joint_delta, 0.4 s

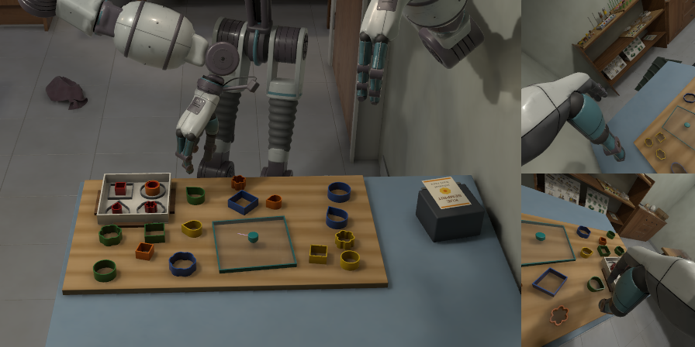R joints 94 23 -114 119 -142 94 -50, 538 21 882, 0 1 -100, 91 -40 0, 26, tips 21 26 153, 22 90 155, 9 54 93. L joints 66 48 -12 101 51 -103 17, 714 442 1279, 0 0 -100, -100 0 0, 119, tips 21 13 152, 30 -130 154, 6 -130 154. Torso joints 540. Base. Camera 2160 613 2077, -79 -21 -58, -27 96 1

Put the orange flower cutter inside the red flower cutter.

R496389499461562555597501t500501500i500500500m500500500 L500500500501500500501500 B500500500
